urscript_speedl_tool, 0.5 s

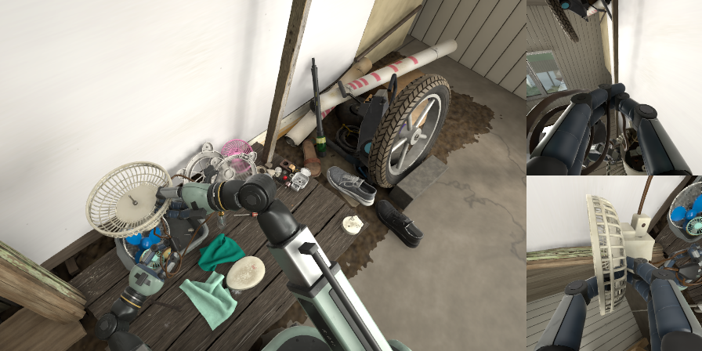R -182 656 362, -88 46 13, 46 89 -5, 0, tips 0 6 139, 12 18 149, -12 17 149. L -181 865 358, 48 -16 86, -88 -10 47, 0, tips 0 -8 141, 12 7 143, -12 2 144. Camera 1340, 7 82 56, 100 -8 0

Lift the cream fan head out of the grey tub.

speedl(in_tool([0.000, 0.000, 0.000, 0.00, 0.00, 0.00]), a=5) # right
rq_move(255) # right
set_thumb([0.000, 0.000, 0.000]) # right
set_index([0.000, 0.000, 0.000]) # right
set_middle([0.000, 0.000, 0.000]) # right
speedl(in_tool([0.066, -0.016, -0.005, 0.00, 0.01, -0.05]), a=5) # left
rq_move(255) # left
set_thumb([0.000, 0.000, 0.000]) # left
set_index([0.000, 0.000, 0.000]) # left
set_middle([0.000, 0.000, 0.000]) # left
